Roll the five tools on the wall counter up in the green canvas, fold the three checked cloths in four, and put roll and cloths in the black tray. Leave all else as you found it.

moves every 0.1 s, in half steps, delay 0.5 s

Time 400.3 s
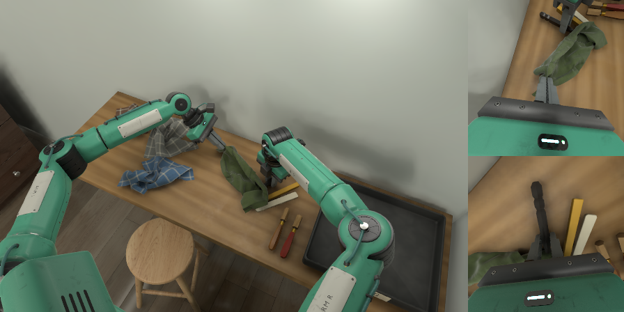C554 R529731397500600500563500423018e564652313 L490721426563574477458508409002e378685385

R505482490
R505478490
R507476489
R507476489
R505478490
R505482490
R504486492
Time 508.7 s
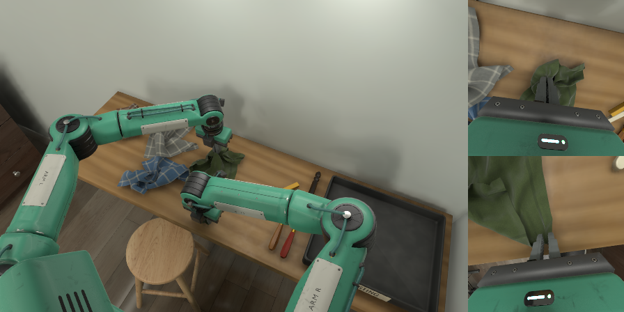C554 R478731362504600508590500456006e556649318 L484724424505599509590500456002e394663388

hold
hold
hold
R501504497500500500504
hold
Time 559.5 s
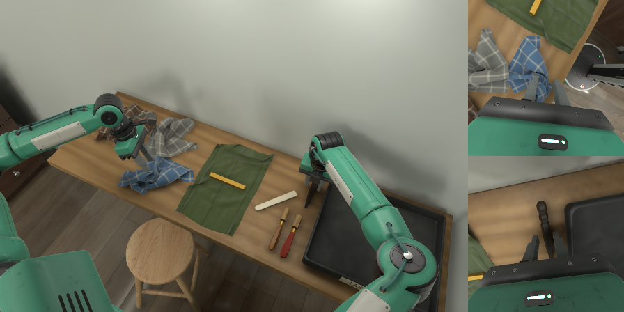C554 R563728391501600501590500457030e579655300 L434705396531594485488488401031e333670367

hold
R501498496500500500495
hold
R499498498500500500495
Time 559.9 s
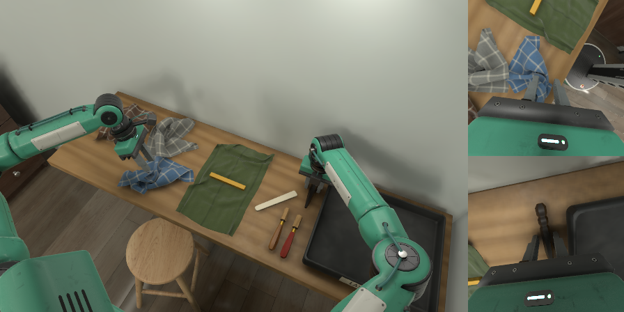C554 R563731391500600500590500457030e579657300 L434705396531594485488488401031e333670367

hold
R499498498500500500495
hold
R501498497500500500495
hold
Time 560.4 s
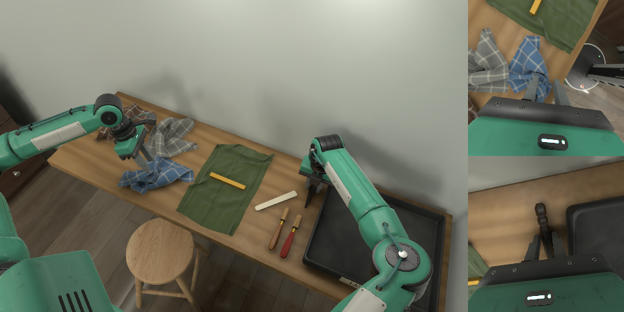C554 R563731391500600500590500457020e579657300 L434705396531594485488488401031e333670367

R501498497501500502495
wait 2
R499484496e495488504
R496468495
R492450496
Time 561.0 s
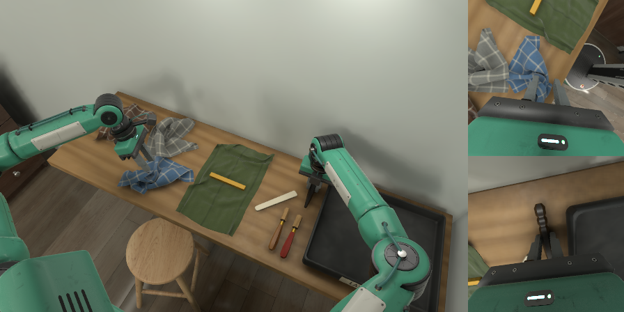C554 R563731391500600499590499457018e579657301 L434705396531594485488488401031e333670367

R490448497500502500500
R487458498500510500500
R482476498500520500500
R478484499500526500500
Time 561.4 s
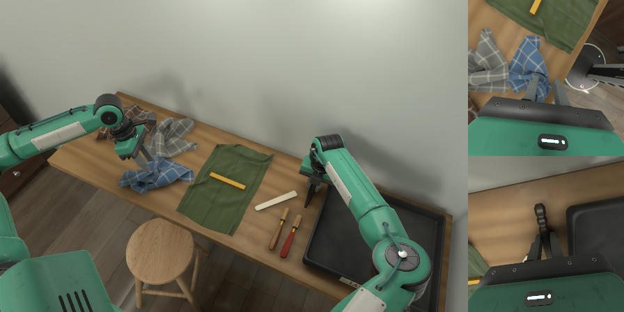C554 R564730391500600500590500457018e579656300 L434705396531594485488488401031e333670367

R475486500502532499500
R469488502502534499500
R465492504500534500500
R461492505500534500500
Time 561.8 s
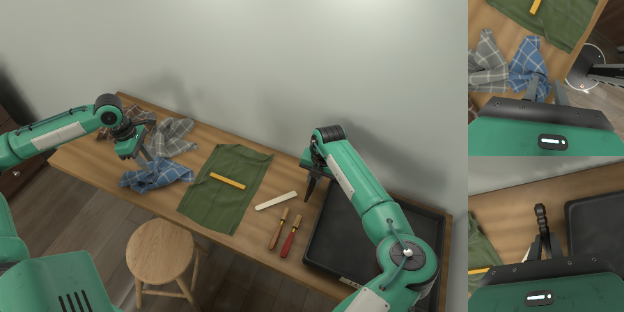C554 R561720391500600500588500452018e578650300 L434705396531594485488488401031e333670367

R460494506500534500500
R457494504500534500500
R457494504501534502500
R455494505503532501500
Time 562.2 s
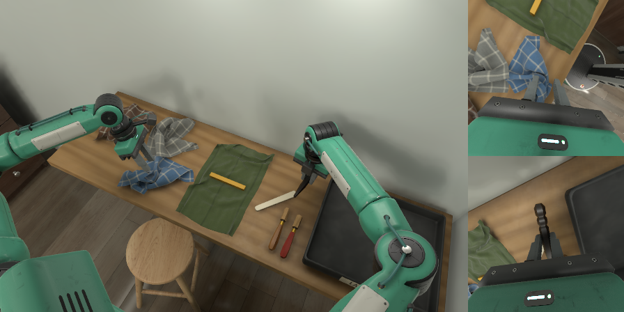C554 R555718392500600500575500433018e576649302 L434705396531594485488488401031e333670368

R453496506502532499500e474490522
R453496506500534500500
R453496506500534500500
R451500506500534500500
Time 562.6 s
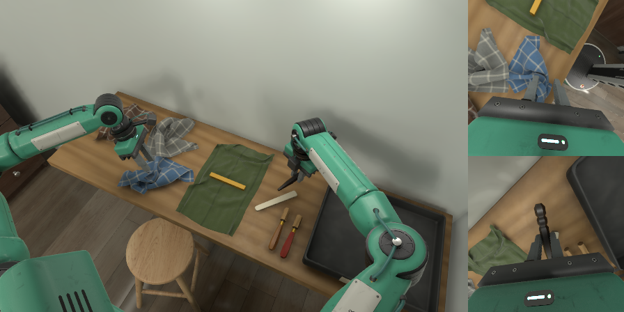C554 R547717393500600499558499419018e574648304 L434705396531594485488488401031e333670368

R446500508503534501500
R443502507503532501500
R439502507500534500500
R435504508500534500500
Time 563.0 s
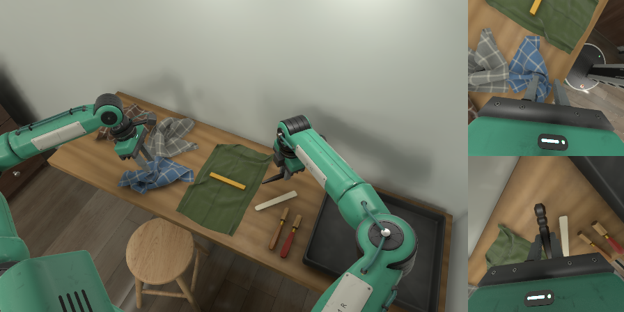C554 R537717395500600500536500407018e569645308 L434705396531594485488488401031e333670367

R436504510500534500500
R440506510503534501500
R444508509503534501500
R448508508502534499500
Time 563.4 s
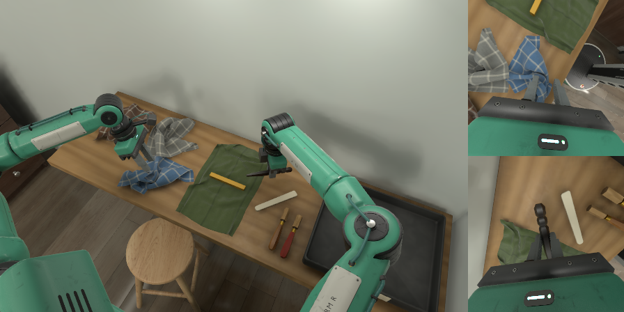C554 R525717397500600500510500400018e562645313 L434705396531594485488488401031e333670368

R453508506500532500500
R461510505500528500500e464504519
R470514506501524502500
R476518504501516502500
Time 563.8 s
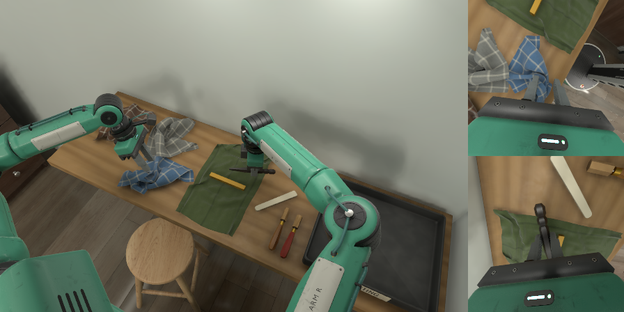C554 R512719400500600500484500401018e554645318 L434705396531594485488488401031e333670368

R478526504
R484530503502502499500
R487530500502502499500
R493524498500502500500
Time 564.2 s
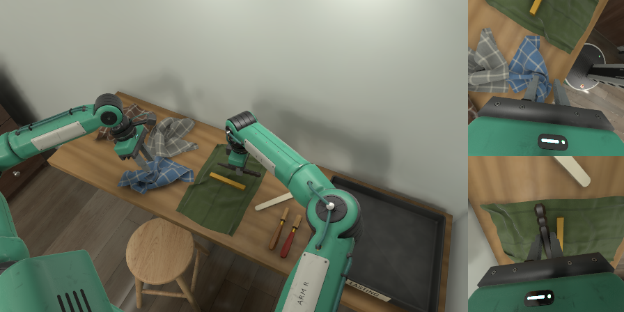C554 R503721401500600500465500406018e548646321 L434705396531594485488488401031e333670368

R497516499500502500500
hold
hold
R501498497
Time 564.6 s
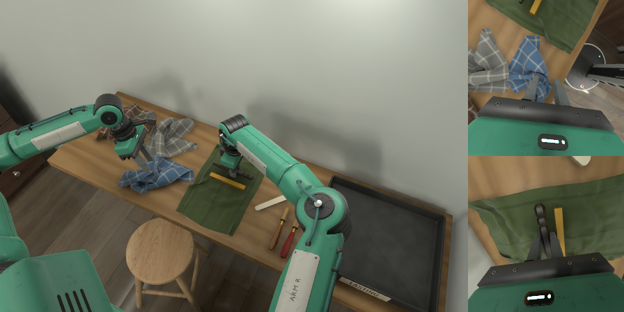C554 R498726403500600500458500409018e544649324 L434705396531594485488488401031e333669368

hold
hold
hold
R499498498500500500506
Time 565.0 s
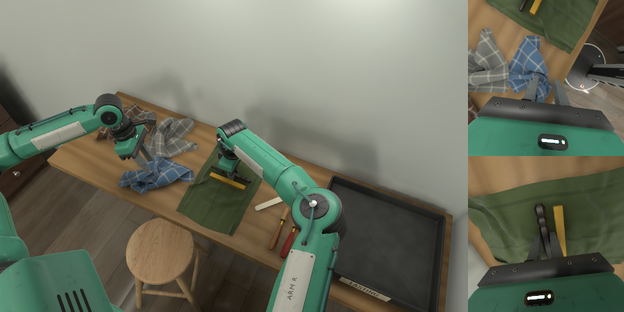C554 R497731403500600500457500410018e543651325 L434705396531594485488488401031e333669368

hold
R501498497500500500510
R501498497500500500504
hold
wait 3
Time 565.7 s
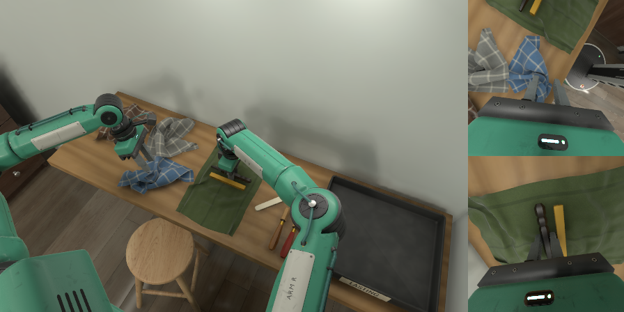C554 R497731403500600500457500410027e543651325 L434705396531594485488488401031e333669368

R501484496
R501472496
R501458497
R503454497
R505458496500492500500
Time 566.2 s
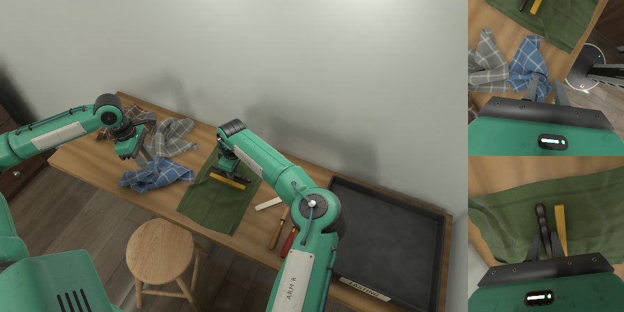C554 R497731403500600500457500410022e543651325 L434705396531594485488488401031e333669368

R507468491500482500503
R514476485500472500500
R519478476500468500500
R525480468500468500500
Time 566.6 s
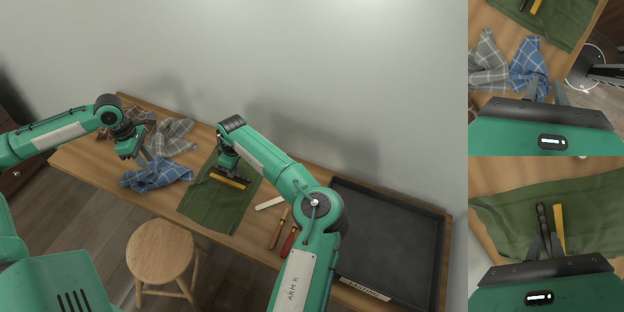C554 R497725403500600500457500410022e543649324 L434705396531594485488488401031e333669368

R529482462500466500500
R533484456500466500500
R537484453500466500503
R538486451500468500500e546486467
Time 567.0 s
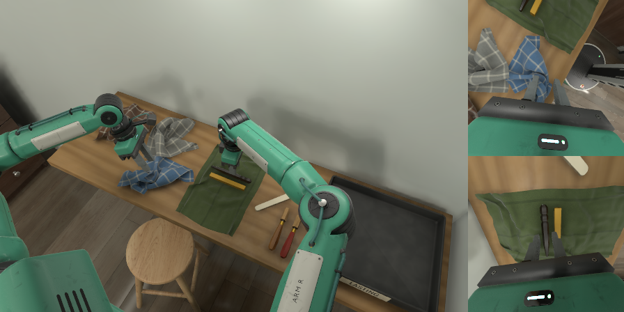C554 R499719401500600500471500404025e546645323 L434705396531594485488488401031e333669368

R537490449498468501500e542488468
R537490449498466501500
R535492449498466501500
R532494453500466500500
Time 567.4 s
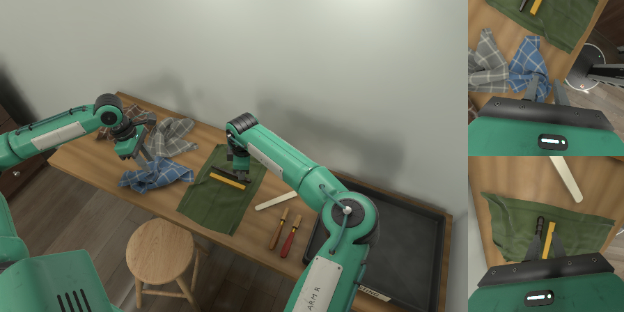C554 R505715393500600500495500400025e555642317 L434705396531594485488488401031e333669368

R529496456500468500503
R526498459500468500500
R524500460497466499500
R523502458499466498500
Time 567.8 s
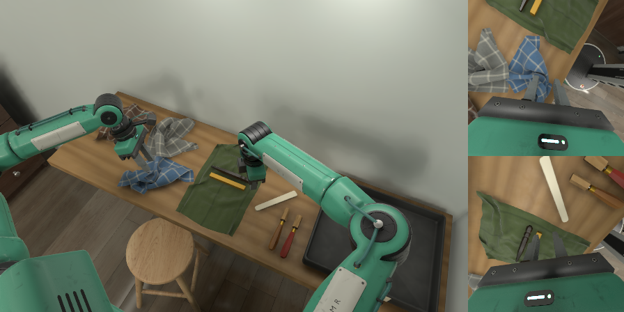C554 R514713382500600500522500403028e568639307 L434705396531594485488488401031e333670368

R523502458500468500500
R521502459500468500500
R521504459498466501500
R519506457498466501500
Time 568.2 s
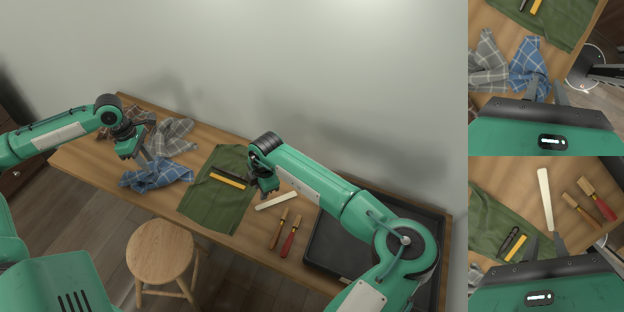C554 R519713374500600500545500411031e575639301 L434705396531594485488488401031e333670368

R519506457500468500500e524502471
R518508455500468500500
R516508456500466500500
R516510461500470500500
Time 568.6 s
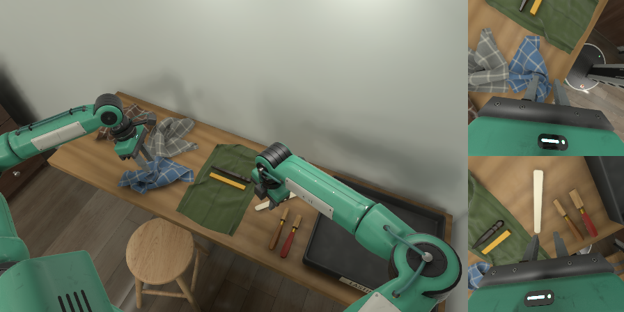C554 R523714367500600500563500422031e580639295 L434705396531594485488488401031e333670368

R513510466500474500500
R510508473498480501500
R506506481500486500500
hold
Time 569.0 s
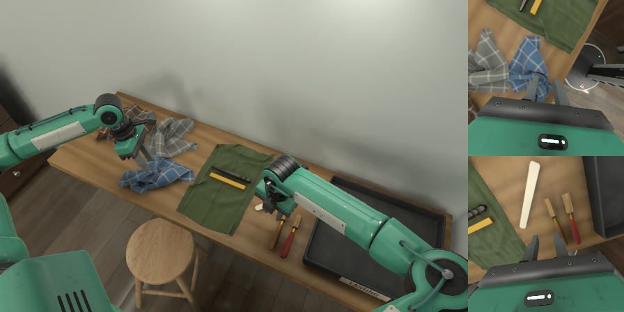C554 R528716357500600500582500443031e587641287 L434705396531594485488488401031e333669367

hold
hold
hold
R502508499
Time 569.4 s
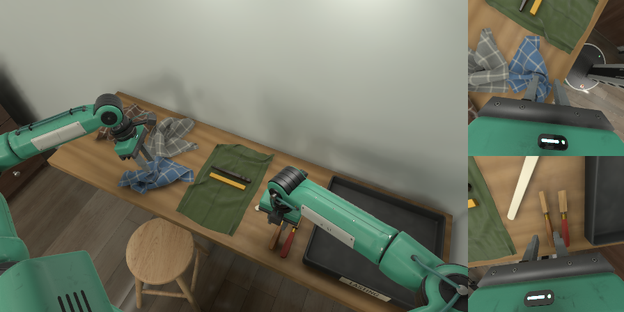C554 R530718352500600500589500455031e589642283 L434705396531594485488488401031e333669367

R504520499
R506532500
R508540504500500500497
R508540504
R507536502e494514513
